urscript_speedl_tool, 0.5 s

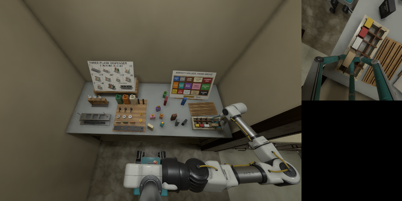R 567 995 333, -6 100 -2, 4 2 100, 14, tips 0 -27 199, 5 4 199, -5 4 199. Base. Camera 1100, -1 87 50, 100 1 0

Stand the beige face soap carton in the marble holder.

speedl(in_tool([0.006, 0.006, 0.027, 0.00, -0.10, -0.01]), a=5)
rq_move(255)
set_thumb([0.000, 0.000, 0.000])
set_index([0.000, 0.000, 0.000])
set_middle([0.000, 0.000, 0.000])
set_base([0.000, 0.000, 0.000])
